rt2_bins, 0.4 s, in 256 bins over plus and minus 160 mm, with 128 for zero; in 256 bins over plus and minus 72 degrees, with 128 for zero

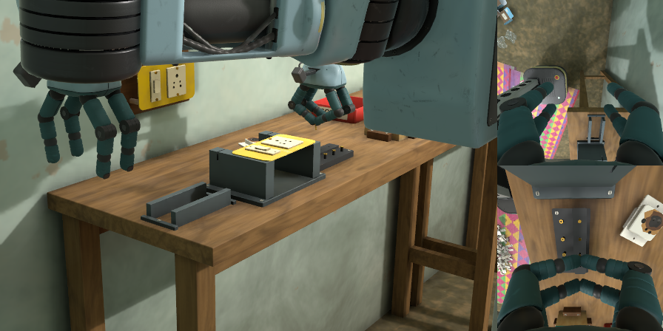R 441 -289 63, 0 0 -100, 100 0 0, 0, tips 19 -5 109, 19 7 109, -19 5 109, -19 -6 109. L 380 328 165, 0 0 -100, 100 0 0, 75, tips 19 46 131, 19 -45 131, -19 -45 131, -19 45 131. Base. Camera -311 898 434, 59 -75 -31, -79 -62 0

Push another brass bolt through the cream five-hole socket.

0 102 196 143 128 128 128 255 128 128 128 128 128 128 128 128 128 128 128 128 128 128 128 128 128 128 84 128 128 128 128 128 128 128 128 128 128 128 128 128 128 128
